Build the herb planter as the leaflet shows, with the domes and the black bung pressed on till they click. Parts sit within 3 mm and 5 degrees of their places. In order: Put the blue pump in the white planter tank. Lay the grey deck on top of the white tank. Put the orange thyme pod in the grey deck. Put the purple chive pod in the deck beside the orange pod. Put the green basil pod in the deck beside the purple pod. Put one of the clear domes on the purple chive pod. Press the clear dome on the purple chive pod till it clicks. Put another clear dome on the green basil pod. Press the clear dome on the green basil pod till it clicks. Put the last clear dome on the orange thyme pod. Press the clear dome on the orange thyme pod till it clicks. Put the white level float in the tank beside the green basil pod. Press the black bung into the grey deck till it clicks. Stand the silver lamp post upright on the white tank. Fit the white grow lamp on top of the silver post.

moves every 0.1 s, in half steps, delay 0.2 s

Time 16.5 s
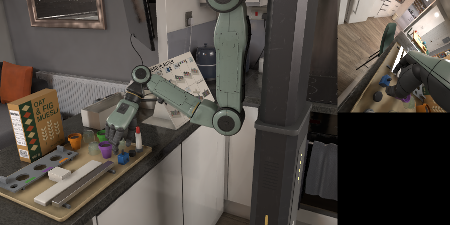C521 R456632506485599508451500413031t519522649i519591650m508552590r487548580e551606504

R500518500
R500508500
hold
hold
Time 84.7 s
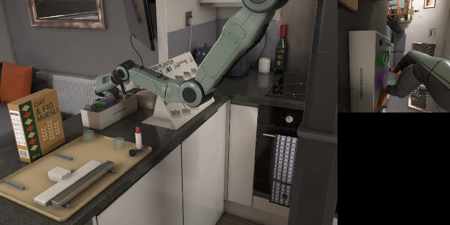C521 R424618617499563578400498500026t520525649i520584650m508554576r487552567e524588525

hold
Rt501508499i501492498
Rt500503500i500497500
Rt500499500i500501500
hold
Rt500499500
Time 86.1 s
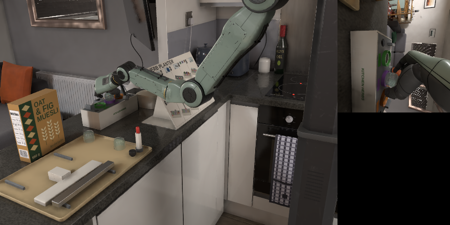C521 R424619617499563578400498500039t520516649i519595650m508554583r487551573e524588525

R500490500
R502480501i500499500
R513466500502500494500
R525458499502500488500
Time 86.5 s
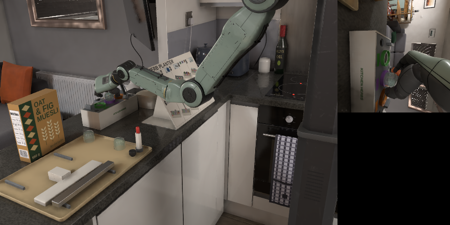C521 R424617617499563578400498500037t520518649i519595650m508553589r487548579e524588525

R536466498500500485500
R542482500498502485500
R532496499499502489500
R517506499499500496500
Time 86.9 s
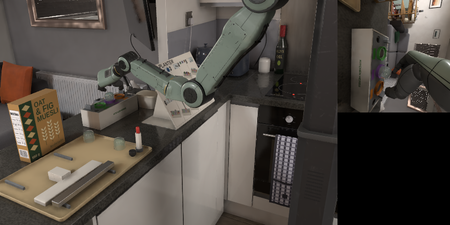C521 R431610617504562578400507500037t520518649i519594650m508553589r487548579e525588525

R506512500
R501514502
R501520502
R501530502i501501500
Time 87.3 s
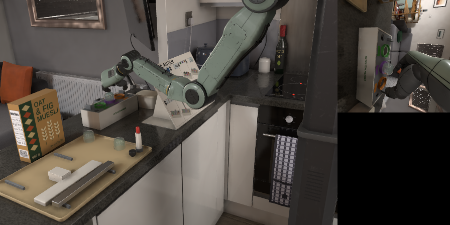C521 R435611617506563578400510500037t520518649i519594650m508553589r487548579e527589525

R501538504
R503544505
R503546503i502502500
R503546505
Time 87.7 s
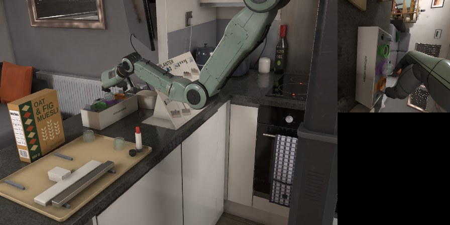C521 R434612617504561579400506500037t519518649i518593650m508553589r487548579e527589525

hold
R503542505i502503501
R501528502
R502510501i503503502
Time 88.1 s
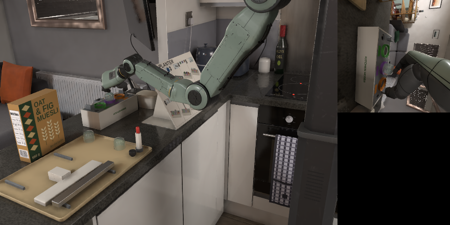C521 R434612617503561579400505500036t520518649i519593649m508553589r487548579e528590524

R499492502i503503501
R498478501i503502501
R498480499
R501488498i499499500
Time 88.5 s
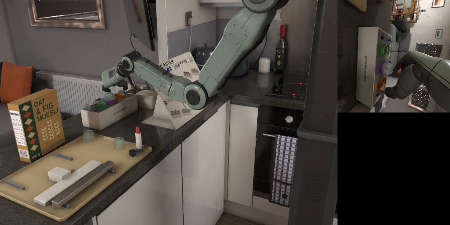C521 R435611617505563578400508500038t520518649i521596650m508553589r487548579e528590524

hold
Ri498498499
hold
hold
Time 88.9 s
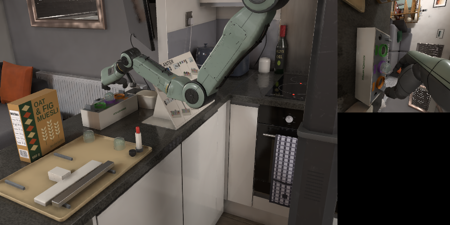C521 R435608617506563578400510500038t520518649i520596650m508553589r487548579e526589525

R498498491t500498500i500503500
R496496480499498502500
R490496464499496504500t500498500
R484498447499494504500
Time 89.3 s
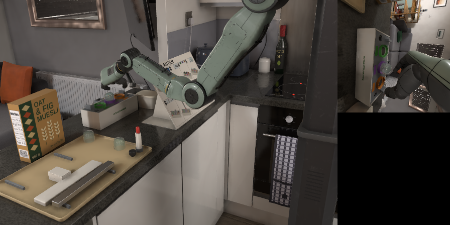C521 R434608616506563578400510500039t520517649i519596650m508553589r487548579e526589525

R481506430498490506500
R479512416498488506500
R481520411498488506500
R481528411498486506500
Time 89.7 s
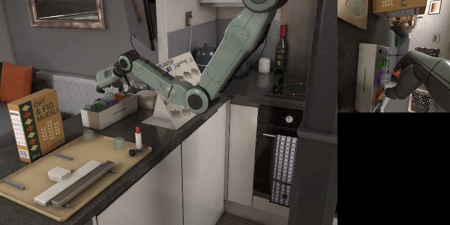C521 R430609602499564577400506494040t520516649i519597650m508553589r487548579e529592520

R481536411499486504500
R481538411499486504500
R481536411499484504500
R481534411499484502500
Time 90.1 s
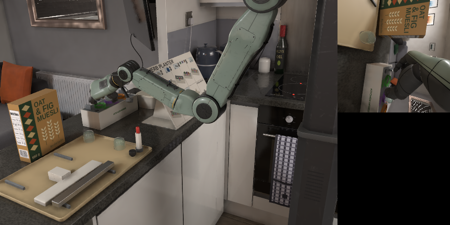C521 R425615582489564576401502483040t520516649i519597650m508553589r487548579e534597510

R479530408499486502500
R477526410499486502500
R479524416500488500500
R480520427498490499500
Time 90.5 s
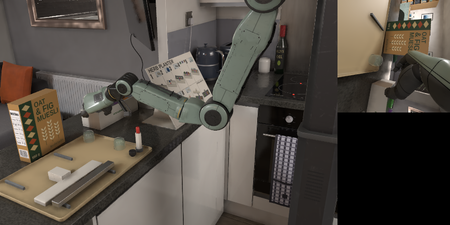C521 R420622561479564574404500472040t520516649i519597650m508553589r487548579e539600503

R484514447498492501500
R491510468499494502500
R496508486500496500500
R498508499
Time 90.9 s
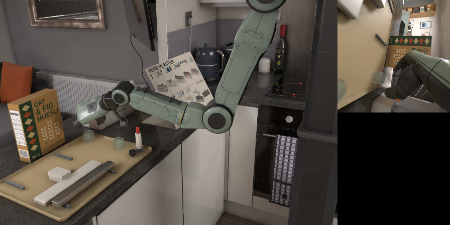C521 R416626547474564572406500466040t520516649i519597650m508553589r487548579e541601499

hold
hold
hold
R499508504
R497516510
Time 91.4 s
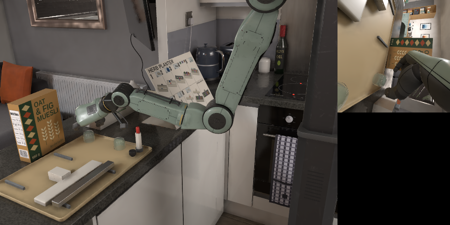C521 R416627546473564572406500465040t520516649i519597650m508553589r487548579e541601498

R493528515
R492536519
R492540520
R492536519
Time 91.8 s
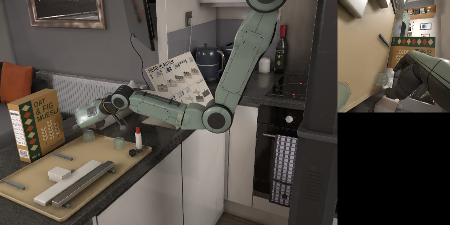C521 R415631548473564572406500465040t520516649i519597650m508553589r487548579e540601499

R496526513
R498518508
R499510504
hold
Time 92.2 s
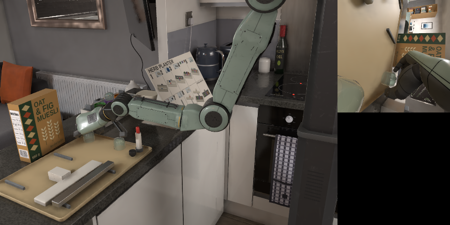C521 R413639552473564572406500465040t520516649i519597650m508553589r487548579e538600500

hold
Rt500502500i500498500
Rt500505500i500495500
Rt500505500
Rt500504500i500495500
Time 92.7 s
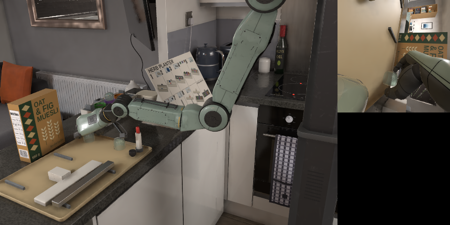C521 R413640553473564572406500465039t520516649i519596650m508553589r487548579e538600501

Rt500504500i500495500
hold
Rt500504500i500496500
Rt500504500i500496500
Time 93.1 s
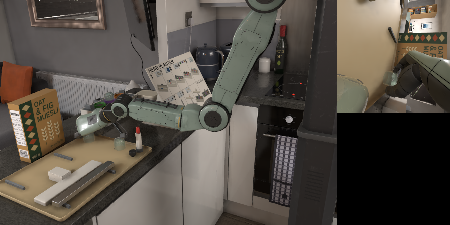C521 R413640553473564572406500465030t519522649i519590650m508553589r487548579e538600501

Rt500504500i500496500
Rt500502500i500498500
Rt501505499i501495499m500500498r500500498
Rt501509498i501491498m500500496r500500496
Rt501509498
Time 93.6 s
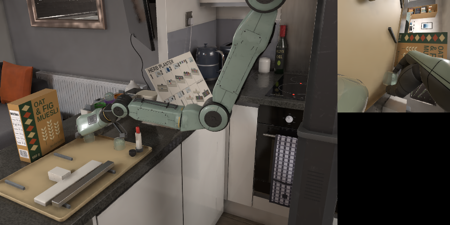C521 R413640553473564572406500465027t519524649i519588650m508553589r487548579e538600501

Rt501511498i501490498m500500496r500500496
R500498500i501491499m500500496r500500497
R500490500m500500496r500500497
R499480502m500500496r500501497
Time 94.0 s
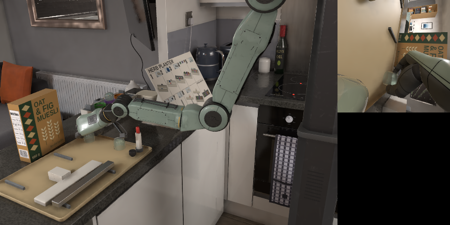C521 R413640553473564572406500465025t520526648i520586649m508553584r487548574e538600501

R500466513500504500500
R501454525500510500500t500509499m500500496r500501497
R500444542498514499500
R500438556500518500500i501490498m500501497r500501497
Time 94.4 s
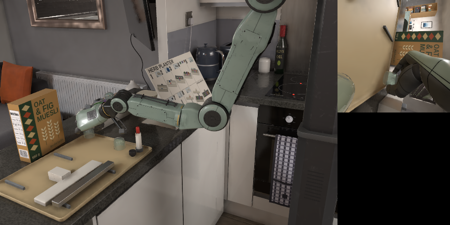C521 R413634555475564572406500467025t520526648i519586650m508553579r487549571e538600501

R498434568500520500500
R497436574500518500500
R495442580500516500500t501510498i501491499r500501499
R497452587500514500500
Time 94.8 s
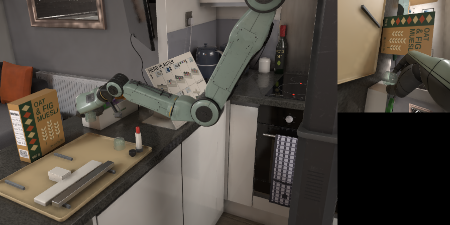C521 R414620568484565575402500480025t519525649i520585650m508554576r487550568e532597505

R502464590
R506476592
R512490587502498501500
R515498575502494501500
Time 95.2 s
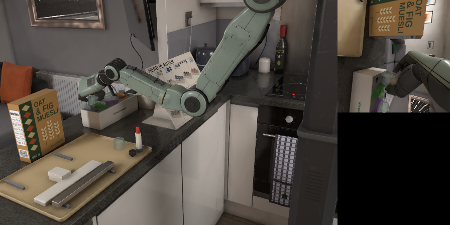C521 R414611588490565576401500487025t519526648i519586650m508554576r487551567e524592513

R515510546500494500500
R508516521500496500500
R503514505
R500510500
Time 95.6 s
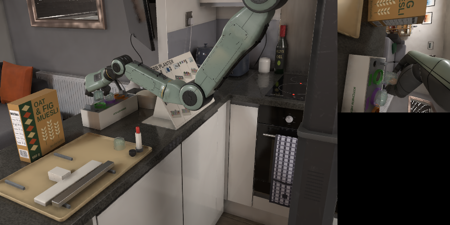C521 R416612601488565575401500484025t519526648i519586650m508554576r487551567e524589521

hold
hold
hold
R500510500499500502500
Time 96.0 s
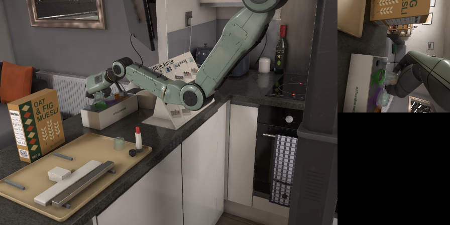C521 R417614602487565575401500483026t519525648i519586650m508554576r487551567e524589521

R501518498498500501500
R501516498
R500512500
R500514500
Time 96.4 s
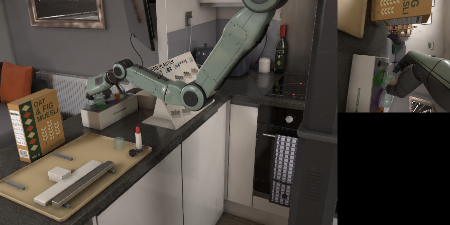C521 R417616601487565575401499483026t519525648i519586650m508554576r487551567e525589521

R500516500
hold
hold
hold
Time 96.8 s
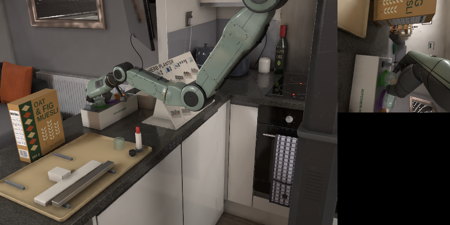C521 R416619602487565575401499484026t519525648i519586650m508554576r487551567e525590521

R500502500t501507499i501492499
Rt500503500i500497500
Rt500499500i500501500
hold
Rt500499500i500501500
Ri500501500
Rt500497500i500503500
Rt500494500i500506500m500499504r500499504
Ri500506500m500498508r500497507
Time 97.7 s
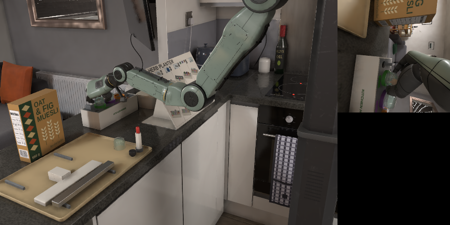C521 R416619601487565575401499483029t519523649i519589650m508554576r487551567e525590521

Rt501497500m500498509r500497508
Ri500501500m500500507r500499507
Rm499501505r500500505
R500498500m499501504r500500504
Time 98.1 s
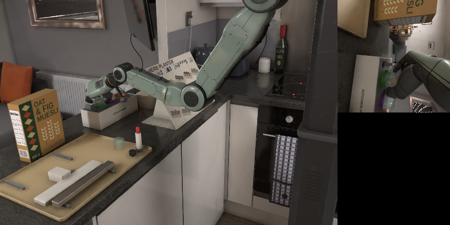C521 R416619601487565575401499483036t519518649i519595650m508552583r487548574e525590521

R500490500
R502480501
R511466503503498497500
R522456504505498491500
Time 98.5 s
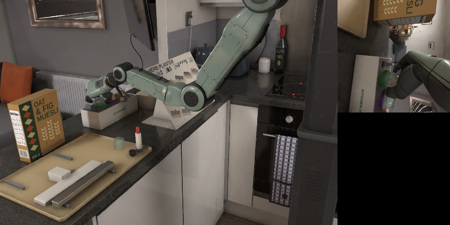C521 R416618602487565575401499483037t520518649i519595650m507552589r487548579e525590521

R534464504502500486500
R541480504500502485500
R530496503499502489500
R516506503500500494500
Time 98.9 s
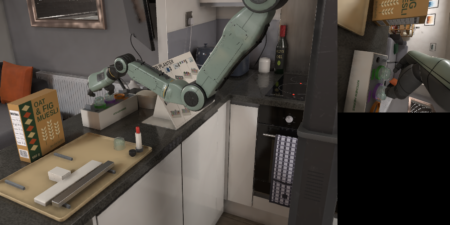C521 R421610602490564576402505482037t520518649i519595650m507552589r487548580e525590521

R506512502
R499516502
R499522502
R501530502i501500500
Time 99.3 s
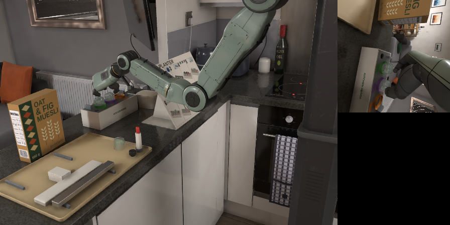C521 R426611603493565576402510483037t520518649i519595650m507552589r487548580e527590521

R501538504
R501544504i502500500
R502546507
R502546507i502502500
